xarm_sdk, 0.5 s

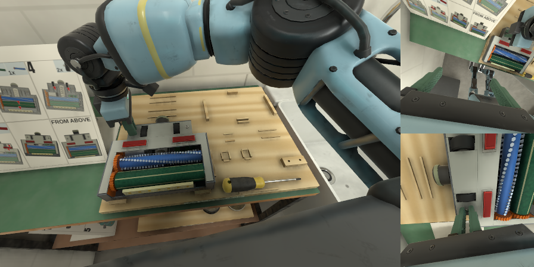R 509 112 77, -1 1 -100, -100 -7 1, 9. L 358 278 311, 0 0 -100, 0 -100 0, 110. Base. Head -12 52. Camera 199 -16 411, 60 -13 -79, -21 -98 0
right.set_servo_cartesian([509.2, 111.9, 77.1, 179.5, 0.9, -86.0])
right.set_gripper_position(69)
left.set_servo_cartesian([357.6, 278.2, 310.7, 180.0, 0.0, 0.0])
left.set_gripper_position(850)
base.move(0.0, 0.0, 0.0)
head.move(-12.0, 51.9)

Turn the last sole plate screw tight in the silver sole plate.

right.set_servo_cartesian([509.3, 112.1, 78.1, 180.5, 1.1, -33.6])
right.set_gripper_position(106)
left.set_servo_cartesian([357.4, 278.4, 310.7, 180.0, 0.0, 0.0])
base.move(-0.2, -0.1, 0.0)
